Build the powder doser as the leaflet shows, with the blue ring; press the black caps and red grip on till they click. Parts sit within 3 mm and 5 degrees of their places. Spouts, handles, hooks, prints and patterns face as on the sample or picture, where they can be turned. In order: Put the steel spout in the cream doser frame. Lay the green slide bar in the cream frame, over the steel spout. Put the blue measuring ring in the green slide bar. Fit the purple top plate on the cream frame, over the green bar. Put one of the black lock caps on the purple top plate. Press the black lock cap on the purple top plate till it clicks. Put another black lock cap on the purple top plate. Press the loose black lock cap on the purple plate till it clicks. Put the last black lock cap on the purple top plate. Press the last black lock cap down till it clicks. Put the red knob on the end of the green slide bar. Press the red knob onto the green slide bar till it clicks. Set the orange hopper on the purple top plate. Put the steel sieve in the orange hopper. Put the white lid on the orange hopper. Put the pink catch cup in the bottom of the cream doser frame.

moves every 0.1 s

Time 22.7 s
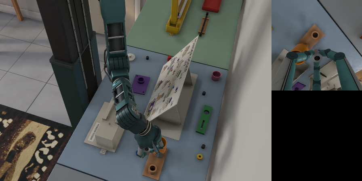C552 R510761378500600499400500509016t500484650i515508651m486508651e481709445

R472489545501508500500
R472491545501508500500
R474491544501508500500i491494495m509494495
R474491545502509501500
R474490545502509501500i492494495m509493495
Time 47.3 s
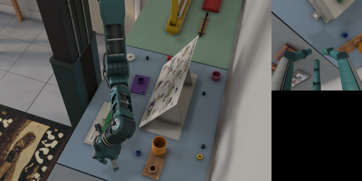C552 R475763366507599492600493495033t500475652i522512653m479512652e481706434

R503506491499518496500
R504506491499518495500
R504507492500518495500
R503507494500518496500
R503506494499517496500
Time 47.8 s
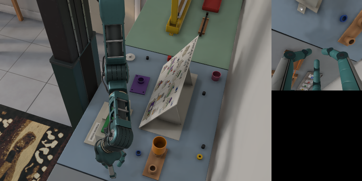C552 R477766361511599487590485458033t500475652i522512653m479512652e481703427

R504506495499517495500
R504506495500518494500
R503507497500518494500
R503506497500517494500
R503506498500517493500
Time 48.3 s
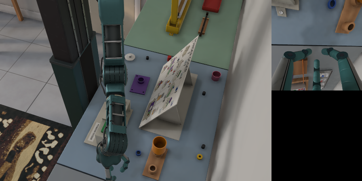C552 R479769359516597482569476432033t500475652i522512653m479512652e480701422

R503506499500516493500
R502504500500510496500
hold
hold
hold
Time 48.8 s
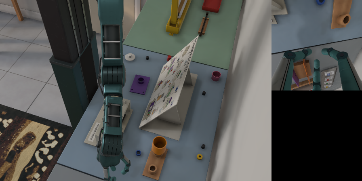C552 R480770358519596479556472422033t500475652i522512653m479512652e479700422

R502504500500507497500
R503506500501514494500
R503506501501517493500
R504506501502517493500
R504506502502517493500
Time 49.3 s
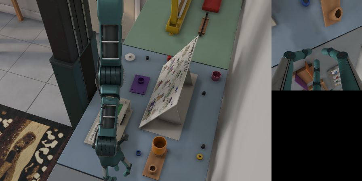C552 R482772359523594476531469410033t500475652i522512653m479512652e477700421

R504505501502518493500
R504505502503517493500
R504505503504517494500
R504505503504517494500
R504505504504517494500
